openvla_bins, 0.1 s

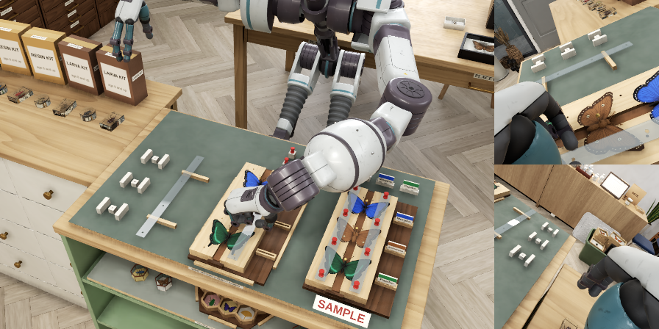R -327 -356 1521, 0 74 67, -38 62 -69, 119, tips 21 -14 152, 30 130 154, 6 130 155. L 10 146 1235, 10 64 76, 95 18 -27, 7, tips 23 -38 134, 27 -75 135, 9 -56 79. Base. Camera 988, 0 -74 -67

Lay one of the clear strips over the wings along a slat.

128 128 128 128 128 128 255 128 128 128 128 128 128 128 128 128 128 129 129 128 128 128 0 128 128 128 128 128 128 128 128 128 128 128 128
